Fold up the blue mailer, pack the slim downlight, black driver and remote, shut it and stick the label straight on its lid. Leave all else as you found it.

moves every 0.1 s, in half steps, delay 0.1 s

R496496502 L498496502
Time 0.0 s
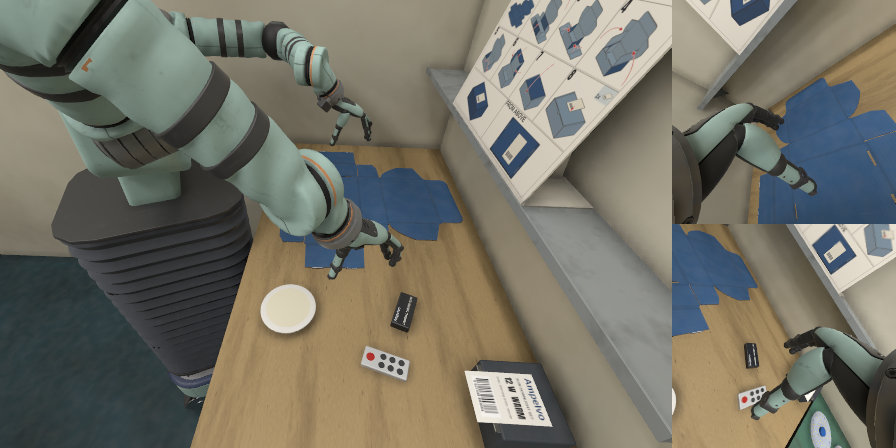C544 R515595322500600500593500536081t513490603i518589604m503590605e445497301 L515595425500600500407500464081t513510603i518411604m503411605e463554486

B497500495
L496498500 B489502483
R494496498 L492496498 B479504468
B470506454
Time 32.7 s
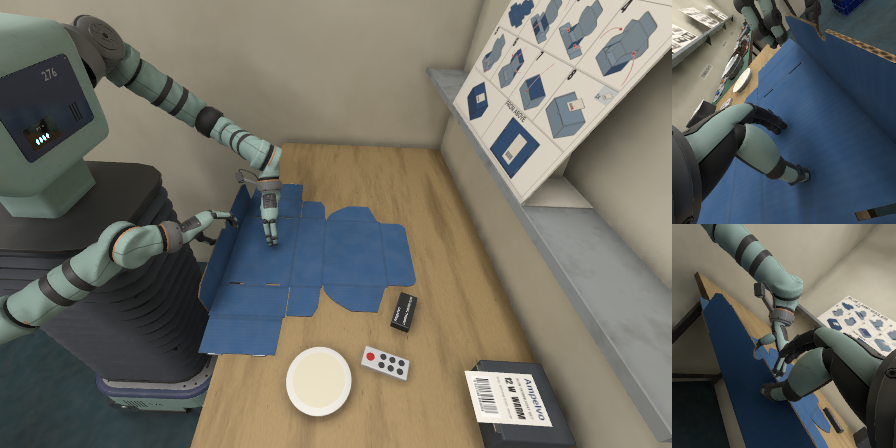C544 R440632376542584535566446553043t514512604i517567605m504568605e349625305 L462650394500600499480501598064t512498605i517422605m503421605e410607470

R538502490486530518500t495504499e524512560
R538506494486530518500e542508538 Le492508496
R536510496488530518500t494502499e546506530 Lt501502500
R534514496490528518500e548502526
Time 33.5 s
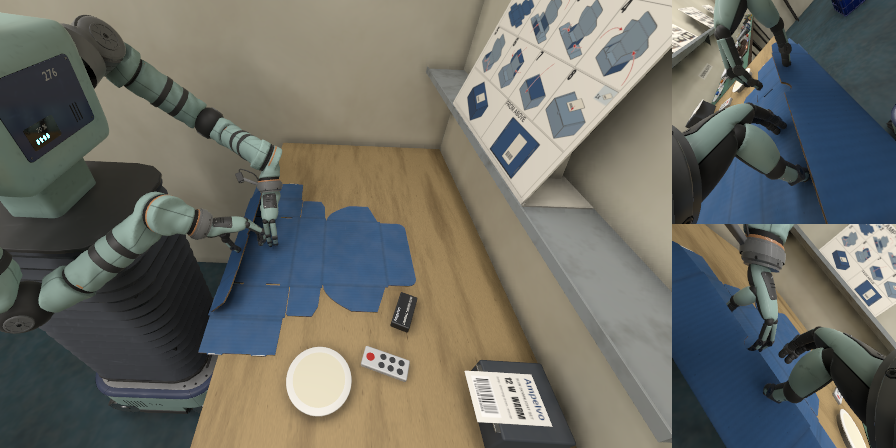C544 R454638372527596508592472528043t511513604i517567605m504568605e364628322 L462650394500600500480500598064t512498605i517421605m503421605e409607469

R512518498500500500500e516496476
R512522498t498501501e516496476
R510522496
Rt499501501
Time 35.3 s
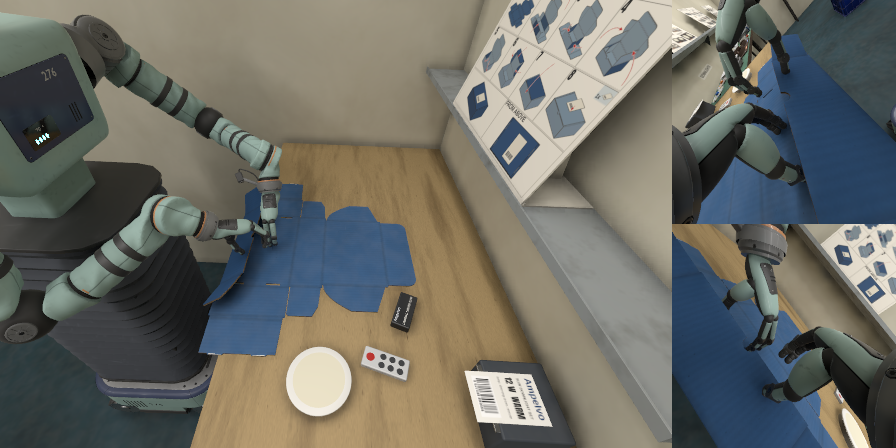C544 R455639372526596507592473527043t512512604i517567605m504568605e369627317 L462650394500600500480500598064t511498605i517421605m504422605e409607469

hold
hold
hold
hold
Rt501500500
hold
hold
hold
hold
Rt501501501
hold
hold
R500506500
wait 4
Rt501501500
hold
hold
hold
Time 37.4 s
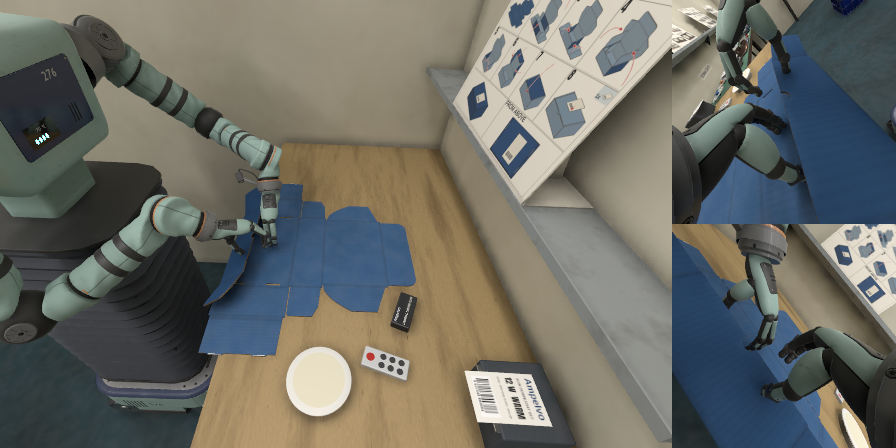C544 R455639372526596507592473527044t513511604i517567605m504568605e369627317 L462650394500600500480500598064t511498605i517421605m504422605e409607469

hold
Rt500501500
hold
hold
Rt500501499
hold
hold
hold
Rt500501501
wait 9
Rt500501501
hold
hold
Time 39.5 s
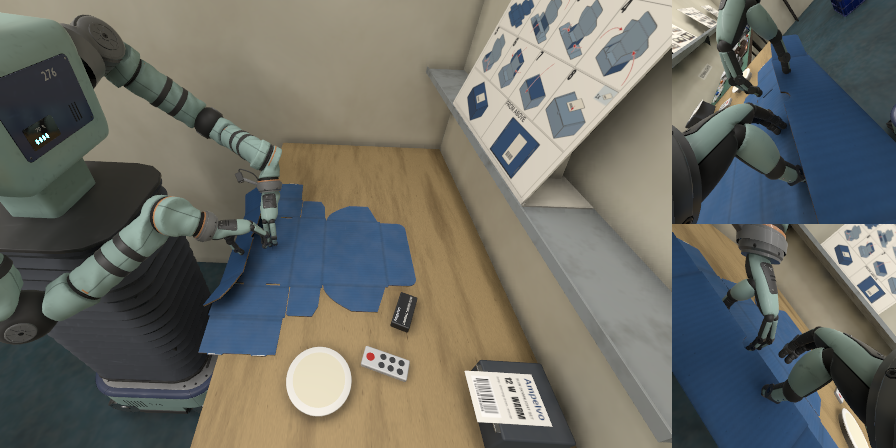C544 R455639372526596507592473527044t513511604i517567605m504568605e369627317 L462650394500600500480500598064t511498605i517421605m504422605e409607469

hold
hold
Rt500501500
hold
Rt500501499
hold
hold
hold
hold
hold
hold
hold
hold
Rt501501501
hold
hold
hold
hold
hold
hold
Rt500501500
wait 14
Rt500501499
hold
hold
hold
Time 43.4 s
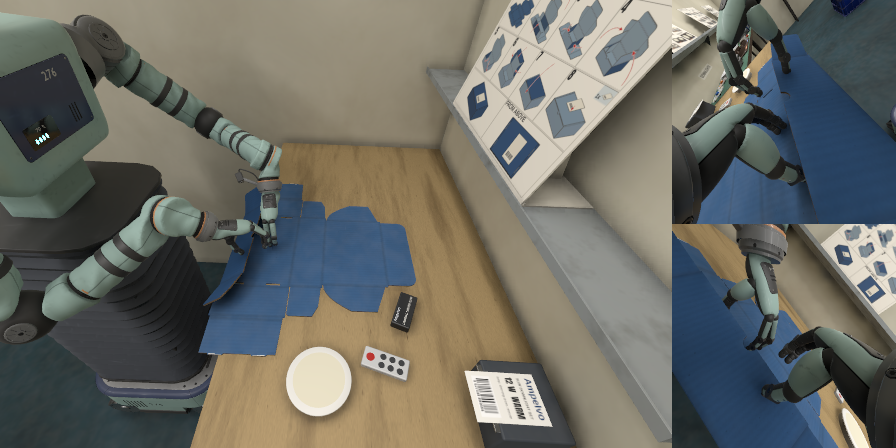C544 R455640372526596507592473527044t513511604i517567605m504568605e369627317 L462650394500600500480500598064t511498605i517421605m504422605e409607469

Rt500501501
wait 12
Rt500501500
hold
R498502500
R490492502502494496500e498498476
R480482504504490492500e496496466
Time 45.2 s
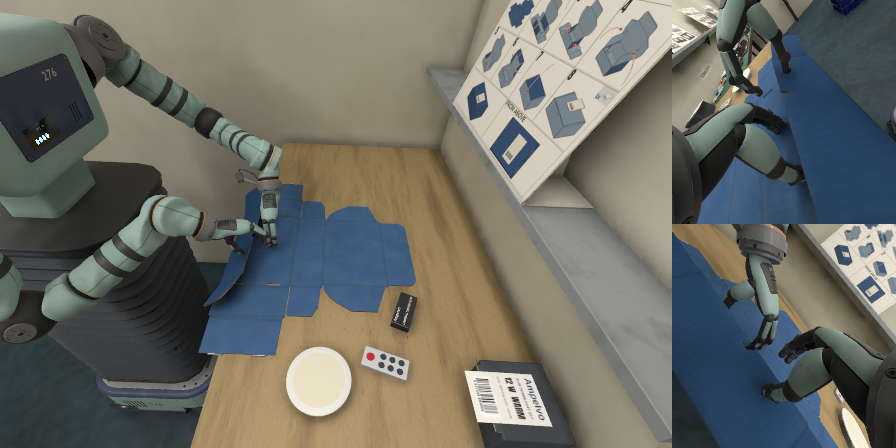C544 R455639372526596508592473528044t513511604i517567605m504568605e369627317 L462650394500600500480500598064t511498605i517421605m504422605e409607469

R472478504504486490500
R468478504506480488500
R466480506508476484500
R464484506510472482500
